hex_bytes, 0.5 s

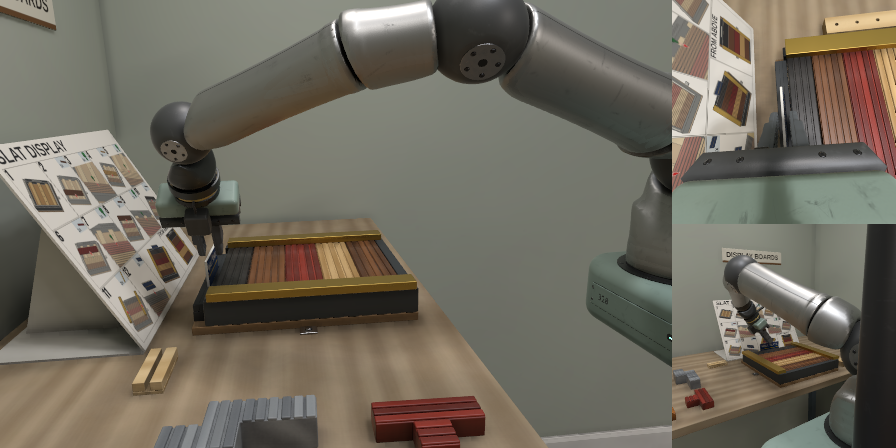R -205 213 759, -6 82 57, 100 0 10, 15. Base. Camera 1150, -1 23 97, 100 3 0

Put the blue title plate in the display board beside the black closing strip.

932AB2519800800800886800800800
